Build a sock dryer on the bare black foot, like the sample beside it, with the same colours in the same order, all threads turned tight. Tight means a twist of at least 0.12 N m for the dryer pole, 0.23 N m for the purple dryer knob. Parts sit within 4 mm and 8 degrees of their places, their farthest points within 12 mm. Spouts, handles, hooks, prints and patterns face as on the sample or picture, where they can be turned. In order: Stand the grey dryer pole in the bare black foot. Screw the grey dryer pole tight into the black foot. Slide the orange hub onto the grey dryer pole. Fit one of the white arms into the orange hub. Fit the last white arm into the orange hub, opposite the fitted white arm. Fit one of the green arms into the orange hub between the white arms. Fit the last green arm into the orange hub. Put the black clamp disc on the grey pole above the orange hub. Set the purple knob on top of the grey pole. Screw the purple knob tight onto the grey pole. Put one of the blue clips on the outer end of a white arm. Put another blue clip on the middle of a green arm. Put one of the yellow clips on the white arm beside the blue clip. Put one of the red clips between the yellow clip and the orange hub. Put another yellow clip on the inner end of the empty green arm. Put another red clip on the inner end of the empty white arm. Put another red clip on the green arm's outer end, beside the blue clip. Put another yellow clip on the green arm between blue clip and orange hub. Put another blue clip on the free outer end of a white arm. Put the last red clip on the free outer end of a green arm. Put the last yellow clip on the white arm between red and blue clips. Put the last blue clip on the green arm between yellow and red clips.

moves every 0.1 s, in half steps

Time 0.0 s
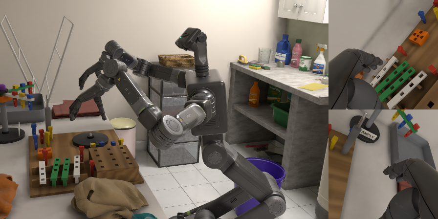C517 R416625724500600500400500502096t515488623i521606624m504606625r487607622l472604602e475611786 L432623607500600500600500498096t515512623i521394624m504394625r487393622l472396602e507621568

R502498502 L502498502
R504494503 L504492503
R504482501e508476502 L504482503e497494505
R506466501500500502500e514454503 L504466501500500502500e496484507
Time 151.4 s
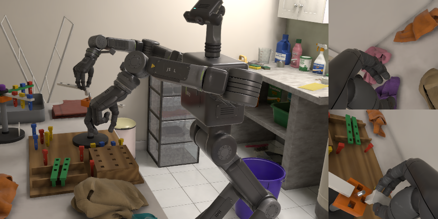C517 R413616689496600501454499411016t515530624i523561626m506562625r490543556l478542551e484579758 L458604525500600500595500532031t515476624i523431625m506431625r490459566l479461559e556563505

R504518503
hold
hold
hold
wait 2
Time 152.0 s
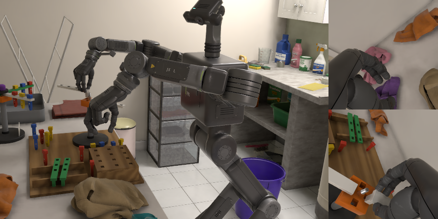C517 R413618689496600501454499411016t515530624i523561626m506562625r490543556l478542551e485580758 L458604525500600500595500532031t515476624i523431625m506431625r490459566l479461559e556563505

R500498498
hold
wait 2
R501500494501500504500
R500500490500498508500
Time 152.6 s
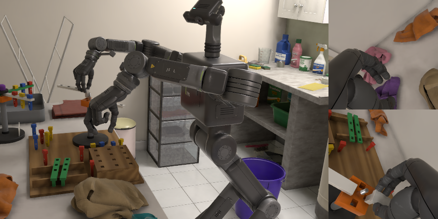C517 R413618689495600502454499411016t515530624i523561626m506562625r490543556l478542551e484580758 L458604525500600500595500532031t515476624i523431625m506431625r490459566l479461559e556563505

R502500490
R501498496499500504500
hold
R502498500
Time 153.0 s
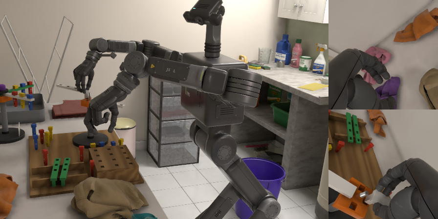C517 R413618688492600501454497411016t515530624i523561626m506562625r490543556l478542551e485580758 L458604525500600500595500532031t515476624i523431625m506431625r490459566l479461559e556563505

hold
R502500500t504532487i497482493m499485492
R500504502t504532486m499484492
R500508502500502500500
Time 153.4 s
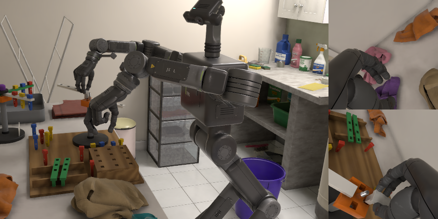C517 R413619688492600501454497411016t515530624i523561626m505561625r490543556l478542551e485580758 L458604525500600500595500532031t515476624i523431625m506431625r490459566l479461559e556563505

R500510502
R502510500
R502512500
R502516500
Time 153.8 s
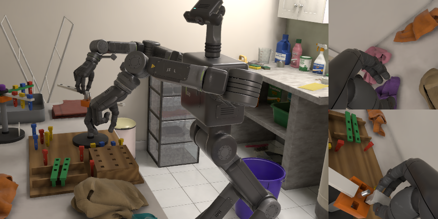C517 R413620688491600501454497412016t514530624i523561626m504561625r490543556l478542551e485581758 L458604525500600500595500532031t515476624i523431625m506431625r490459566l479461559e556563505

R500520500
R500524502
R500528502
R500532502
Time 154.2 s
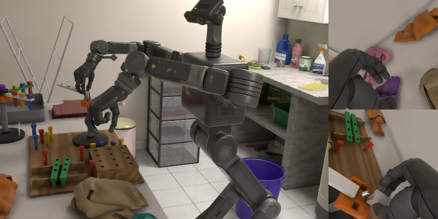C517 R413620688490600500454496412016t514530624i523561625m504561624r490543556l478542551e485581759 L459604524500600500595500532031t515476624i523431625m506431625r490459566l479461559e556563505

R496500501500500500500
R498500502502500498500
hold
hold
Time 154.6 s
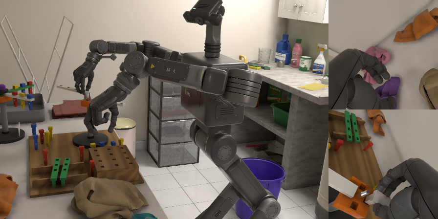C517 R412620688491600501453497412016t514530624i523561625m504561624r490543556l478542551e485581758 L458604525500600500595500532031t515476624i523431625m506431625r490459566l479461559e556563505

hold
hold
hold
R502502502
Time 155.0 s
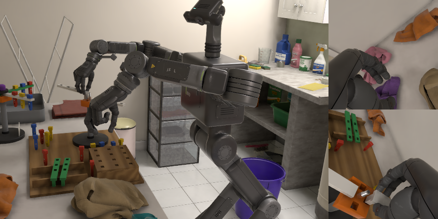C517 R412620688491600501453497412016t514530624i523561625m504561624r490543556l478542551e485581758 L458604524500600500595500532031t515476624i523431625m506431625r490459566l479461559e556563505

R502490502500500498500
R502480500
R500480498
hold
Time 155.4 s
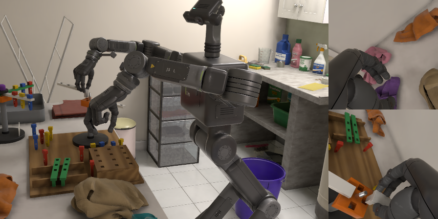C517 R413617688492600501453497412016t514530624i523561625m504561624r490543556l478542551e485580758 L458604525500600500595500532031t515476624i523431625m506431625r490459566l479461559e556563505

R502496500
hold
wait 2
R502502498498496500500
R502506498495492497500
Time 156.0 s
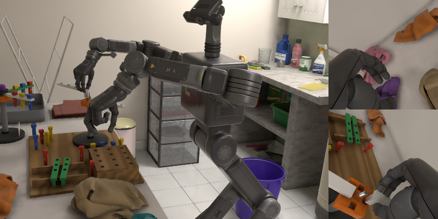C517 R413618688492600501454497411016t514530624i523561625m504561624r490543556l478542551e485580758 L458604525500600500595500532031t515476624i523431625m506431625r490459566l479461559e556563505

hold
R502500500498496500500
hold
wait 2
R500500500
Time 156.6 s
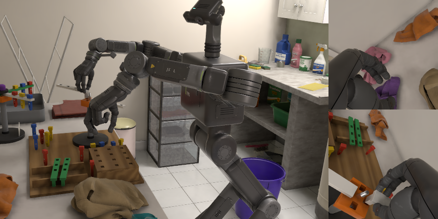C517 R413618688493600498457495410016t514530624i523561625m504561624r490543556l478542551e485581758 L458604525500600500595500532031t515476624i523431625m506431625r490459566l479461559e556563505

R500506500
R500510498
R502510498
R502508500
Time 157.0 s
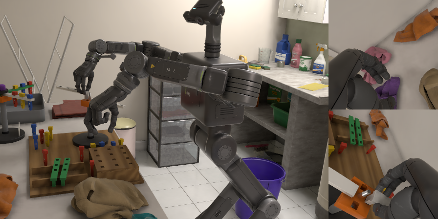C517 R413620688493600498457496410016t514530624i523561625m504561624r490543556l478542551e485581758 L458604525500600500595500532031t515476624i523431625m506431625r490459566l479461559e556563505

R502510500
R502512500
R502516500
R502520500
